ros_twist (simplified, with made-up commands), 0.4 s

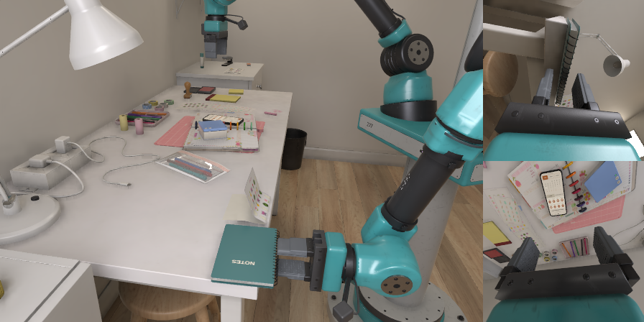R 650 -398 267, 0 0 -100, 54 84 0, 94. L 702 372 6, 92 -39 0, 0 -2 100, 35. Camera 928 835 420, -27 -87 -41, -96 28 2

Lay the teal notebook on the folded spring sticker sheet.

right_twist: {linear: {x: 0.000, y: 0.000, z: 0.000}, angular: {x: 0.00, y: 0.00, z: 0.00}}
right_gripper: {position: 0.094}
left_twist: {linear: {x: 0.024, y: -0.012, z: -0.001}, angular: {x: 0.00, y: 0.00, z: 0.00}}
left_gripper: {position: 0.035}
